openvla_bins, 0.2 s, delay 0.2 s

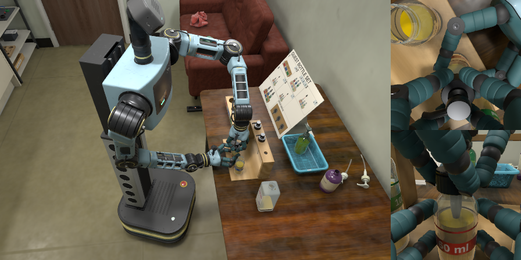R 188 112 1341, 96 -18 22, 28 72 -63, 34, tips 18 -25 130, 19 26 131, -19 26 131, -19 -25 131. L 193 76 1301, 0 66 75, -90 -33 29, 4, tips 20 10 130, 19 -10 131, -19 -6 130, -19 11 131. Base. Camera 1132, 0 -66 -75

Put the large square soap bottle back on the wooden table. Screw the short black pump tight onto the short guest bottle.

128 128 128 128 128 128 44 128 128 128 128 128 128 128 128 128 128 128 128 128 128 128 128 138 139 0 128 128 128 128 128 128 128 128 128 128 128 128 128 128 128
